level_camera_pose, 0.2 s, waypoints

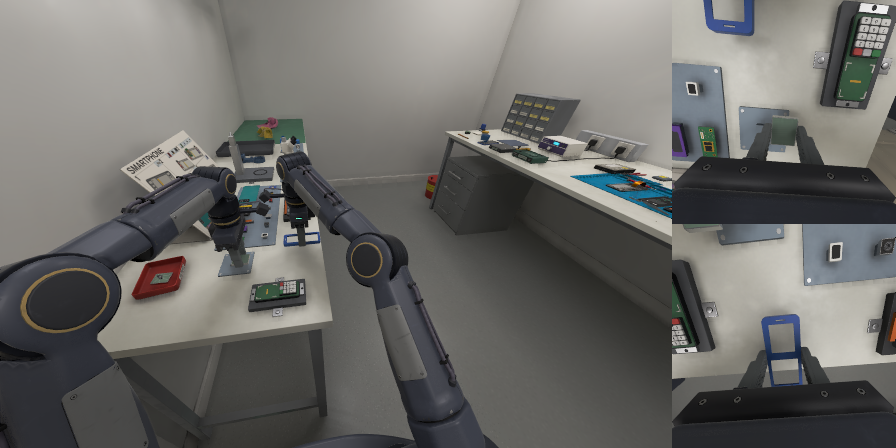R -105 438 538, 0 100 0, -15 0 99, 47. L -264 436 445, -1 100 0, 15 0 -99, 35. Base. Camera 496, 0 59 81, 100 0 0
R474610384500600500485500599047 L434609361499600500515500401035 B500500500

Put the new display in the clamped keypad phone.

R474610384500600500485500599037 L443609353500600500515500401029
